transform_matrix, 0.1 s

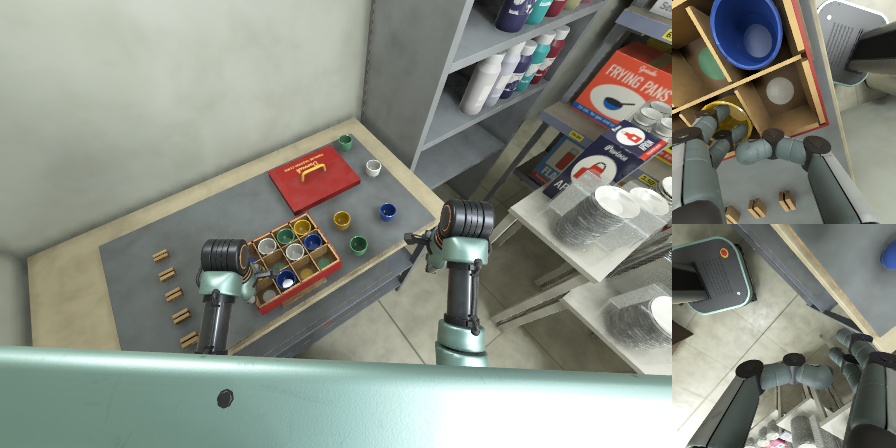R 402 -214 999, 6 0 -100, 98 -17 6, 19, tips 0 26 100, 12 65 146, -12 59 147. L 331 225 920, -2 0 -100, -98 -18 1, 14, tips 0 -27 101, 12 -67 147, -12 -49 147. Base. Camera 120 3 1639, 52 2 -85, 4 -100 0
right matrix: 0.165 0.984 0.063 0.402 0.986 -0.166 0.003 -0.214 0.013 0.061 -0.998 0.999; gripper: 0.019; thumb: 0.000 0.026 0.100; index: 0.012 0.065 0.146; middle: -0.012 0.059 0.147
left matrix: 0.179 -0.984 -0.015 0.331 -0.984 -0.179 0.003 0.225 -0.005 0.014 -1.000 0.920; gripper: 0.014; thumb: 0.000 -0.027 0.101; index: 0.012 -0.067 0.147; middle: -0.012 -0.049 0.147
base: 0.000 0.000 0.000

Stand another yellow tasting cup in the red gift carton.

right matrix: 0.165 0.984 0.063 0.402 0.986 -0.166 0.003 -0.214 0.013 0.062 -0.998 0.999; thumb: 0.000 0.025 0.099; middle: -0.012 0.060 0.146
left matrix: 0.179 -0.984 -0.015 0.331 -0.984 -0.179 0.003 0.225 -0.006 0.014 -1.000 0.920; gripper: 0.015; index: 0.012 -0.072 0.146; middle: -0.012 -0.046 0.146
